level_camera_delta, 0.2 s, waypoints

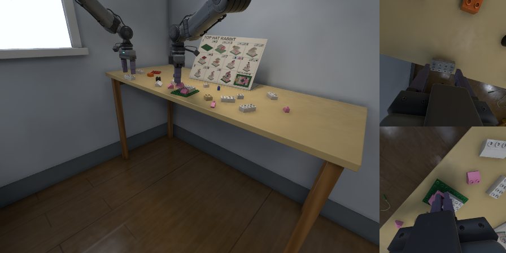R -50 222 922, 0 100 0, -23 0 97, 8. L -357 237 1153, 0 100 0, 82 0 -57, 62. Base. Camera 1026, 2 46 89, 100 -5 0

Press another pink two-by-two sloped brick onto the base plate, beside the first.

R498506501500501500492 L500500500500500500500 B500500500
